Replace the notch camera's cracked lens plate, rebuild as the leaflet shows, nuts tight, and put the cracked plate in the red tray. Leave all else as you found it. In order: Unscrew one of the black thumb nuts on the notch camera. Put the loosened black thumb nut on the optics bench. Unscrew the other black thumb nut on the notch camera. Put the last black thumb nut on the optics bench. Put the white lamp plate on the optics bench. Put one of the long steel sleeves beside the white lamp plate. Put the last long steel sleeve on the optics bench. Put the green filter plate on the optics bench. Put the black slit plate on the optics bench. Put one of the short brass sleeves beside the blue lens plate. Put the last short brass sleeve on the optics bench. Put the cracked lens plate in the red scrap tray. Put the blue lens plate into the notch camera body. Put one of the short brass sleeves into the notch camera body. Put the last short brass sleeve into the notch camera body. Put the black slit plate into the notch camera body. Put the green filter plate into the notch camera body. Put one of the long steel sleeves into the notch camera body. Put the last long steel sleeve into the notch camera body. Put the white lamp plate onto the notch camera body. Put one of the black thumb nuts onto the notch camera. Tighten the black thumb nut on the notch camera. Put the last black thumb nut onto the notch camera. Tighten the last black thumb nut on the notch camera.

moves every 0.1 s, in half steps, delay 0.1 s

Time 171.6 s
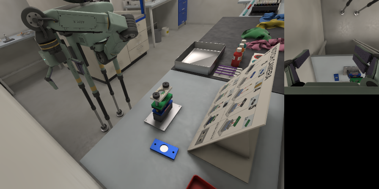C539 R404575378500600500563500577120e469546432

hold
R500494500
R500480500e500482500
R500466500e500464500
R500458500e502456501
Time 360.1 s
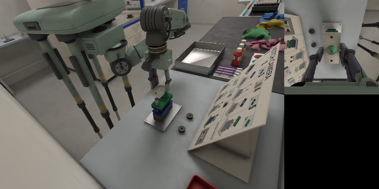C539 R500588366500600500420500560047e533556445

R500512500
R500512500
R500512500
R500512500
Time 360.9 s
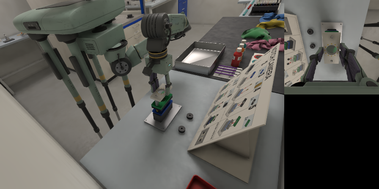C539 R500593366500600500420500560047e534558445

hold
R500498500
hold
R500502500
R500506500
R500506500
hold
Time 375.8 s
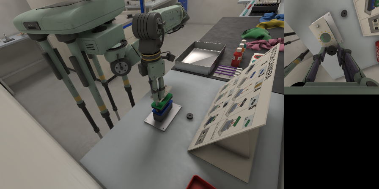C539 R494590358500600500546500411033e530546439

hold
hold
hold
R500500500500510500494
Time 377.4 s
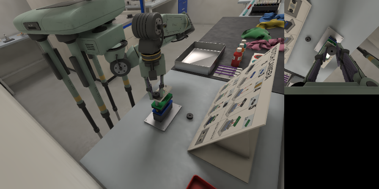C539 R494590358500600499401500515027e535557434

R499500502501624498500e501500498
R499500502500622500500e500500500
R499500502500620500500e498498504
R499500502501620498500e499498502
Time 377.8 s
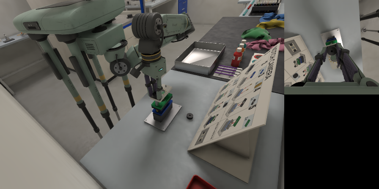C539 R494590358500600499461501592026e535557434

R499500502501622498500e500500500
R499500502500624500500e500500500
R501500503502622501500e499498502
R501500503500624500500e497494503
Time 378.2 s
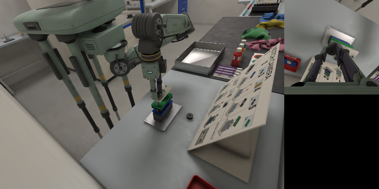C539 R494590358500600499536501593026e535557434

R501500503501624498500e500500500
R501500503501620498500e502504496
R501500503501620498500e502508494
R501500503501614498500
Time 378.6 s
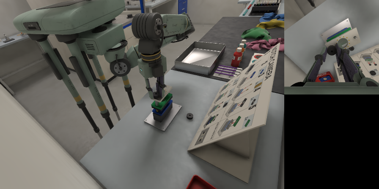C539 R494590358500600500596501529026e535557434

R502500501500570500500e510528480
R502500501500526500500
hold
hold
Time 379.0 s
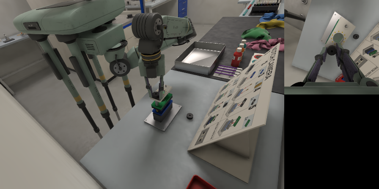C539 R494590358500600500599500486026e537561431

R502500501501500498510
R502500501501500498507
R502500501500498500500
hold
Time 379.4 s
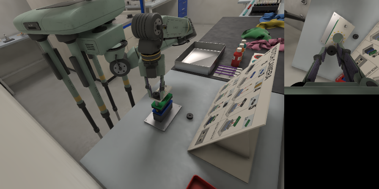C539 R494590358500600500599500486034e537561431

R500500500500492500500
R498500499500450500500
R500500500500406500500e477444534
R500500500500386500500
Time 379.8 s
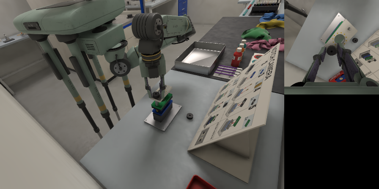C539 R494590358500600500599500511034e536559432

R500500500500380500500
R500500500500380500500e478462521
R500500500500378500500e493488508
R500500500499378502500e502504501
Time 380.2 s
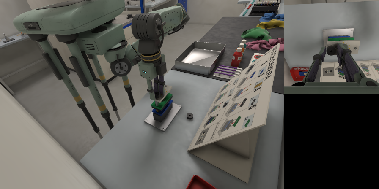C539 R494590358500600500555500584034e530547439

R500498500498380499500e503504499
R500500500500380500500e503504499
R500500500500378500500e501502498
R500500500500378500500e500500500
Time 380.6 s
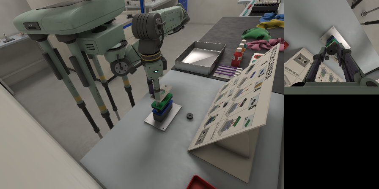C539 R494590358500600500469500595034e530547439

R500500500500380500500e500498500
R500500500500378500500e499498502
R500500500500380500500e499498502
R500500500500378500500e500500500
